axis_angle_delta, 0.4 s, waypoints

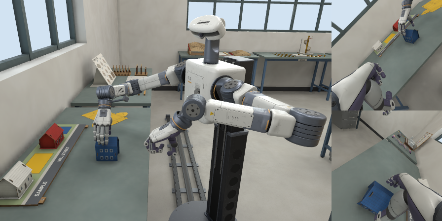R 543 -92 110, 0 0 -100, 36 93 0, 92, tips 16 -7 124, 21 100 125, 4 100 125, -12 101 122, -28 101 104. L 429 317 214, 0 0 -100, -82 57 0, 24, tips 16 -20 107, 17 -74 107, 6 -43 74, -10 -40 66, -21 -39 59. Base. Camera 721 1020 673, -37 -86 -36, -92 39 2

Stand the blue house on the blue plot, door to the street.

right position: 0.0 0.0 -3.0; rotation: 0.56 -0.65 -0.52 0.1; gripper: 9.3; thumb: 0.0 0.0 0.0; index: 0.0 0.0 0.0; middle: 0.0 0.0 0.0; ring: 0.0 0.0 0.0; little: 0.0 0.0 0.0
left position: 0.0 0.0 0.0; gripper: 2.4; thumb: 0.0 0.0 0.0; index: -0.1 0.0 0.0; middle: 0.0 0.0 0.0; ring: 0.0 0.0 0.0; little: 0.0 0.0 -0.1
base: 0.0 0.0 0.0
